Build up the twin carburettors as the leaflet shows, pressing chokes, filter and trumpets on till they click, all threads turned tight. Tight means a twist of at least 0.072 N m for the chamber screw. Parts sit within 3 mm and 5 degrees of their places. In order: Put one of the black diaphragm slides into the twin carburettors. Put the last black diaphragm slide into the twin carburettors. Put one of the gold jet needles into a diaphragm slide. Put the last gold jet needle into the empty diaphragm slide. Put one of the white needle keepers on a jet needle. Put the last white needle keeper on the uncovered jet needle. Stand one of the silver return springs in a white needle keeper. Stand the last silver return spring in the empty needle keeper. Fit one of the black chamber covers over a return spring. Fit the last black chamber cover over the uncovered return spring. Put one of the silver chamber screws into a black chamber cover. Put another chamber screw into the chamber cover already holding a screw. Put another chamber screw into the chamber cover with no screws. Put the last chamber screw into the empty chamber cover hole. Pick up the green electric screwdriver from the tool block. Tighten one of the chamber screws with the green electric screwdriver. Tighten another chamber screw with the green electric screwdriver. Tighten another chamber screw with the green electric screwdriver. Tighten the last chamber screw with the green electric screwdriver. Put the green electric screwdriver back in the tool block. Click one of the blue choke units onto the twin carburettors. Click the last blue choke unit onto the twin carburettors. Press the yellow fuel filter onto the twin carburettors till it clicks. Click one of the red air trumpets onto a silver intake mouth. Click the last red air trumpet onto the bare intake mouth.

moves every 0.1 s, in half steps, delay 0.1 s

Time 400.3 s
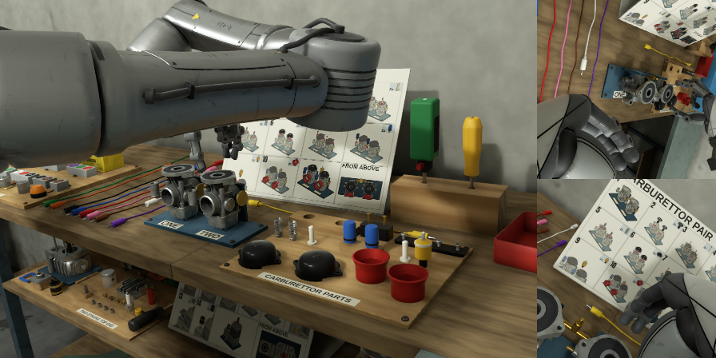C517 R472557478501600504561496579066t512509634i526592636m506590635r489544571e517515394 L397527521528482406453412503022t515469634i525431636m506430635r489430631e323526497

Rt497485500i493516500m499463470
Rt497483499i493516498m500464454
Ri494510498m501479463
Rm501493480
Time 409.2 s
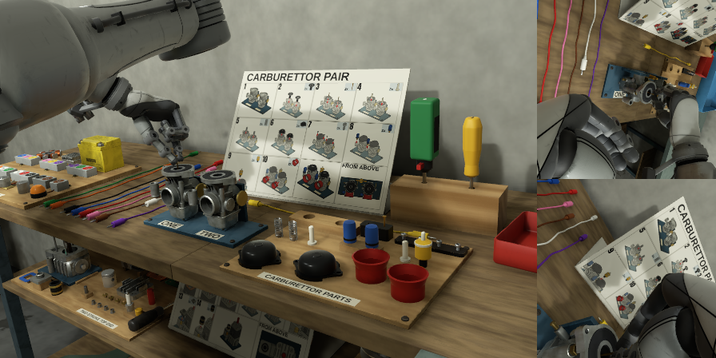C517 R450560495539590478561492579000t517543635i518558635m507547574r489545566e474495424 L397527521528482406453412503022t515469634i525431636m506430635r489430631e323526497

hold
R499498496
hold
Rt500504499i500497499
R499500496t500501500i500499500
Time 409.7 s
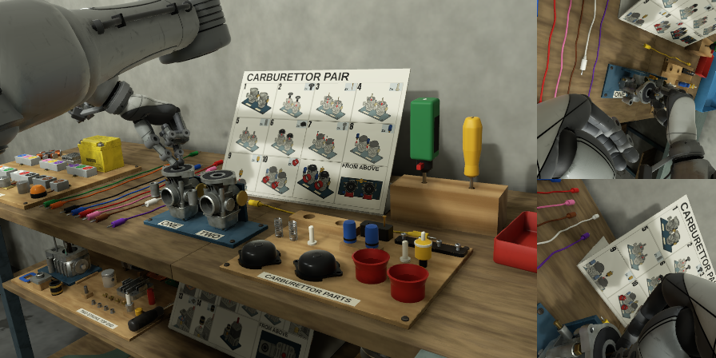C517 R450561495539590478561492579000t517543635i518558635m507547574r489545566e474495425 L397527521528482406453412503022t515469634i525431636m506430635r489430631e323526497

Rt500499500i500501500
R501500498
Rt500499500i500501500
Rt500499500i500501500
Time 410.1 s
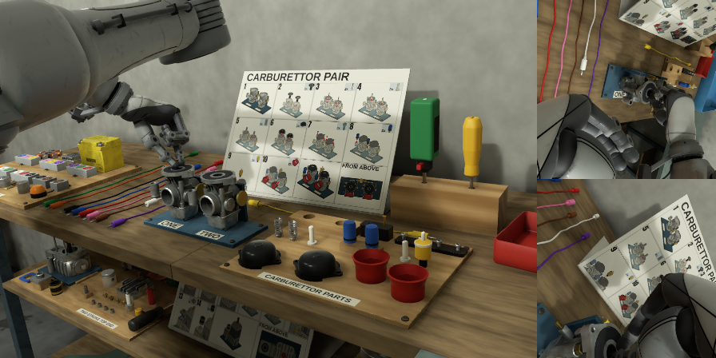C517 R450561495539590478561492579000t517541635i518559636m507547574r489545566e474496425 L397527521528482406453412503022t515469634i525431636m506430635r489430631e323526497

R499498496t500497500i500503500
Rt499493500i499505500m500500502r500500502
Rt499493499m500499503r500499503
Rt499494499m500499504r500499504
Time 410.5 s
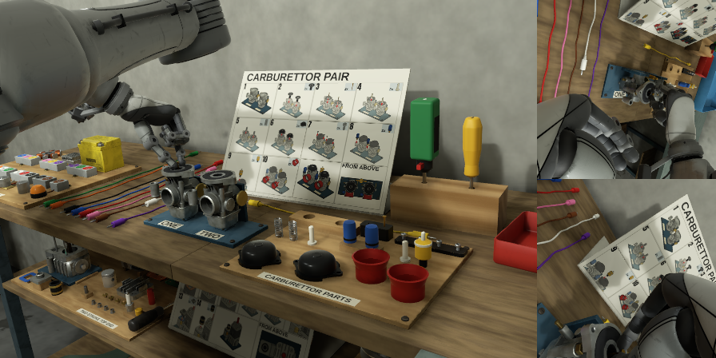C517 R450561495539590478561492579003t516536635i517563636m507547576r489544568e474496425 L397527521528482406453412503022t515469634i525431636m506430635r489430631e323526497

Rt500498500m500500502
Rt500501500i500501500m500500502r500500502
Rm500501502
R503496495t500501500i500502500
R512482491
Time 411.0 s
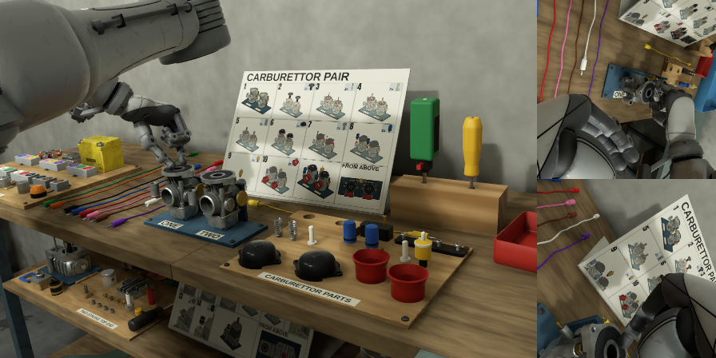C517 R450561495539590478561492579005t516535634i517565636m507547579r489544571e474496424 L397527521528482406453412503022t515469634i525431636m506430635r489430631e323526497

R527472485m500500501
R555478474
R582490463
R594496456499500502500e581500460
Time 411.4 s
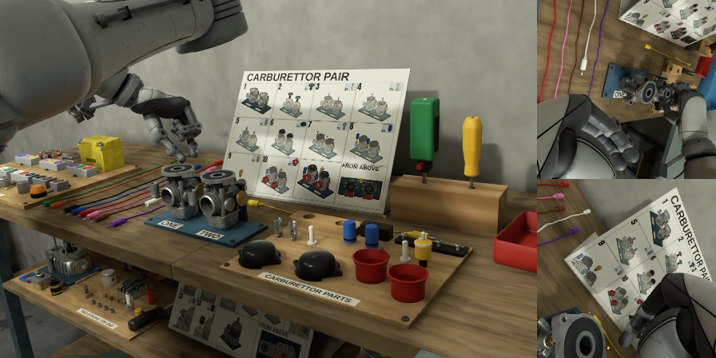C517 R461557490539590479561492579005t516535634i517566636m507547580r489544571e485492419 L397527521528482406453412503022t515469634i525431636m506430635r489430631e323526497

R596498456497500503500e581504453
R594498456
R594498456498500500500
R594500456499500502500
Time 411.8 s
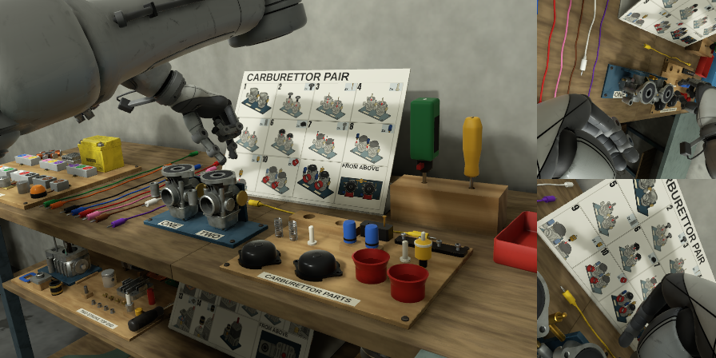C517 R481557481538590478561494579005t516535634i517566636m507547580r489544571e502491407 L397527521528482406453412503022t515469634i525431636m506430635r489430631e323526497

R594504456
R594508456
R595514458498500500500
R593520459497500503500e550518442
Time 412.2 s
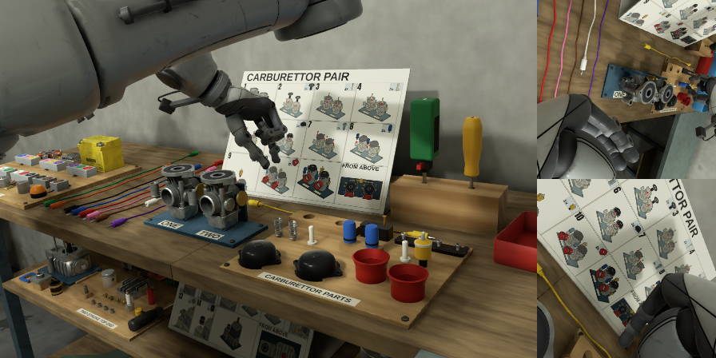C517 R502560472537590477561495579005t516535634i517566636m507547580r489544571e515490394 L397527521528482406453412503022t515469634i525431636m506430635r489430631e323526497

R590524457e547522441
R590526457
R590526457498502500500
R591526459499500502500
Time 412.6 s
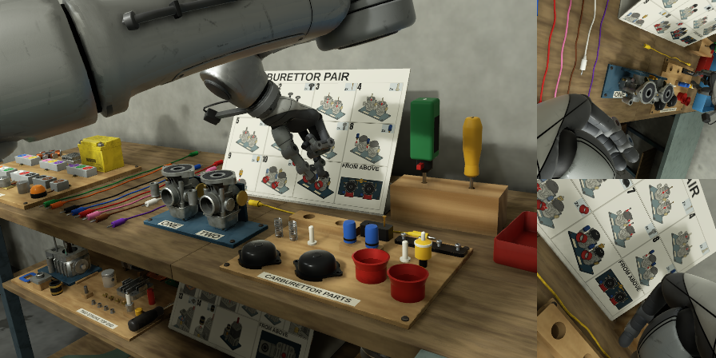C517 R521565463535590475561498579005t516535634i517566636m507547580r489544571e525494380 L397527521528482406453412503022t515469634i525431636m506430635r489430631e323526497

R589526460499500502500
R585526461
R575524463
R555516472
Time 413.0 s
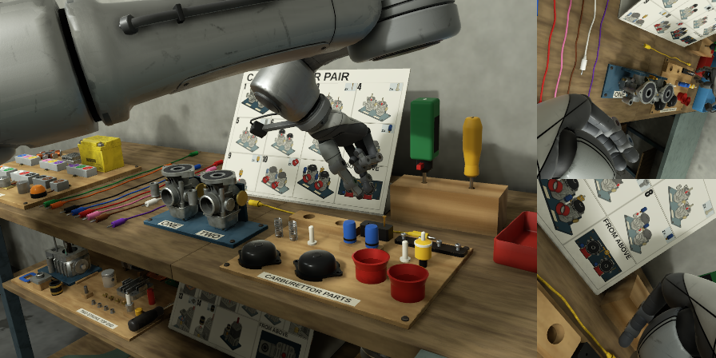C517 R539571455534590474561499579005t516535634i517566636m507547580r489544571e530496368 L397527521528482406453412503022t515469634i525431636m506430635r489430631e323526497

R535508483500500502500
R517502492
R503500497500500500500
hold
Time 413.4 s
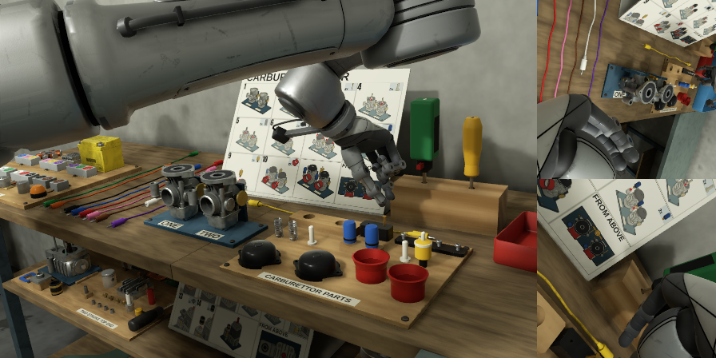C517 R544573453533591474561500579005t516535634i517566636m507547580r489544571e532497365 L397527521528482406453412503022t515469634i525431636m506430635r489430631e323526497

hold
R499520496
R497540495
R499546496
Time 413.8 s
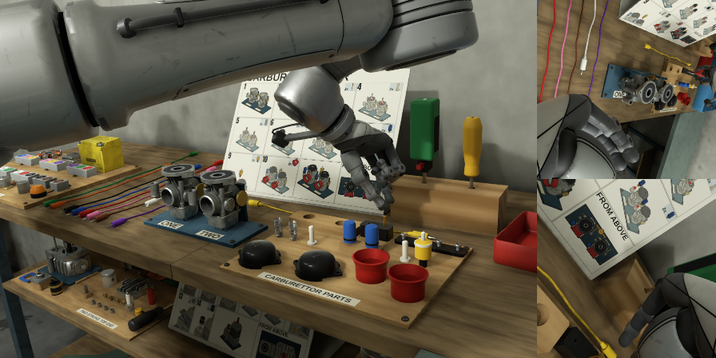C517 R543577453533591474561500579005t516535634i517566636m507547580r489544571e532499366 L397527521528482406453412503022t515469634i525431636m506430635r489430631e323526497

R501534498
R499520496
hold
hold
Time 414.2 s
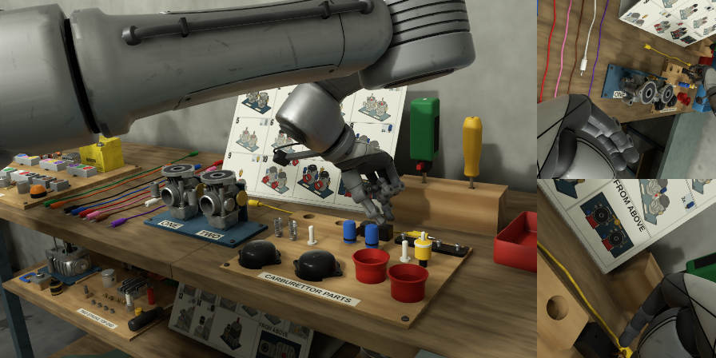C517 R544582453534591474561500579005t516535634i517566636m507547580r489544571e531502367 L397527521528482406453412503022t515469634i525431636m506430635r489430631e323526497

hold
Rt500502500i500498500
Rt501505500i501494500
hold
Rt501504500i501494500
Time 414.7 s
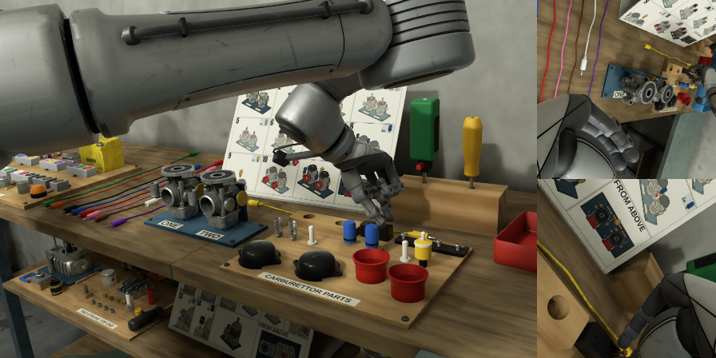C517 R543582453534591474561500579000t517539634i518562636m507547580r489544571e532502367 L397527521528482406453412503022t515469634i525431636m506430635r489430631e323526497

Rt500504500i500494500
Rt500504500i500494499
Rt500504500i500496499
Rt500503499i501495499
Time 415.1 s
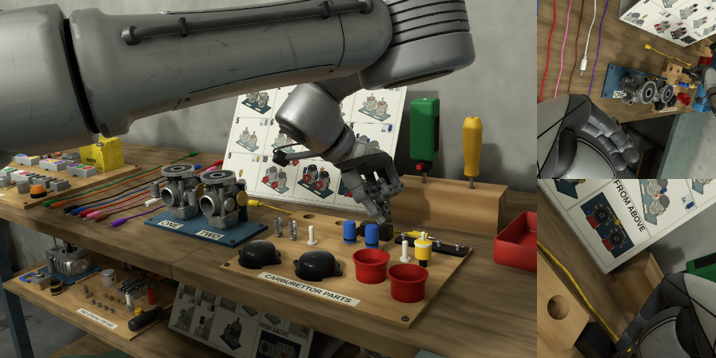C517 R543582453534591474561500579000t517541635i518557636m507547580r489544571e532502367 L397527521528482406453412503022t515469634i525431636m506430635r489430631e323526497

Rt500504498i501495498m500500497r500500498
Rt500505498i501493498r500500497
Rm500500496r500500497
R500496498i501495499m500500497r500500497
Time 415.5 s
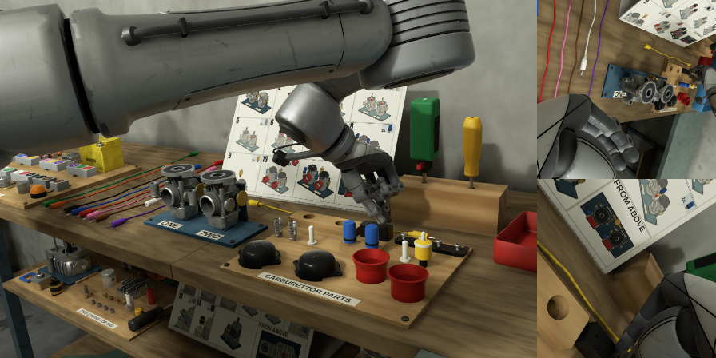C517 R543582453534591474561500579000t517541634i518557636m507547578r489544569e532502367 L397527521528482406453412503022t515469634i525431636m506430635r489430631e323526497

R500482498
R501466498
R501458496
R497452497m500500499r500501499
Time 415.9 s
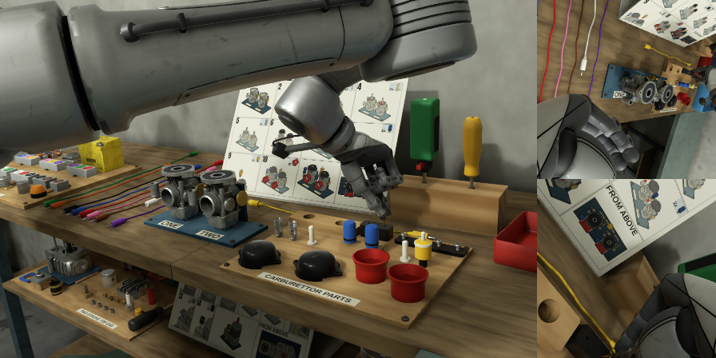C517 R544577453534591474561500579000t517541634i518556636m507547575r489544566e532499366 L397527521528482406453412503022t515469634i525431636m506430635r489430631e323526497

R484440504
R467432510
R439444519
R414462527
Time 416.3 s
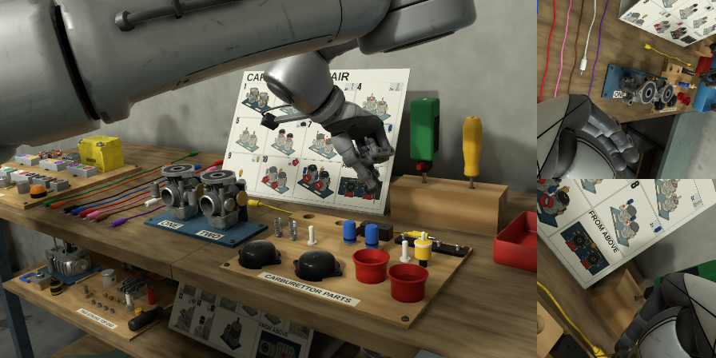C517 R536564456534591475561499579000t517541634i518556636m507547574r489545565e530492368 L397527521528482406453412503022t515469634i525431636m506430635r489430631e323526497

R403472532
R401474533
R402474530
R402474530
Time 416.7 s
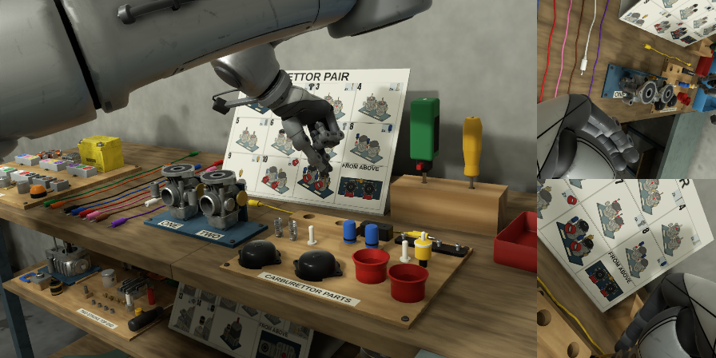C517 R515559463534591474561499579000t517541634i518556636m507547574r489545565e523489381 L397527521528482406453412503022t515469634i525431636m506430635r489430631e323526497

R403474532
R403476532
R400480531
R400484531e443506568
